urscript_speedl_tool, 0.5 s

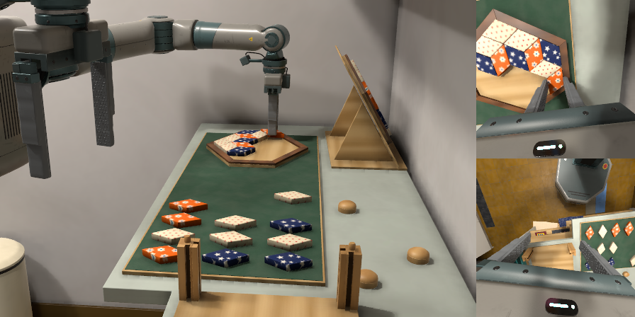R -216 236 724, 0 100 0, 37 0 93, 128. L 100 456 1609, 0 100 0, 12 0 99, 40. Base. Camera 500, 0 32 95, 100 0 0

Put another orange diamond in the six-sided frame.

speedl(in_tool([0.000, 0.000, 0.000, 0.00, 0.00, 0.00]), a=5) # right
rq_move(0) # right
speedl(in_tool([-0.001, 0.000, 0.003, 0.00, 0.00, 0.00]), a=5) # left
rq_move(152) # left
set_base([0.000, 0.000, 0.000])
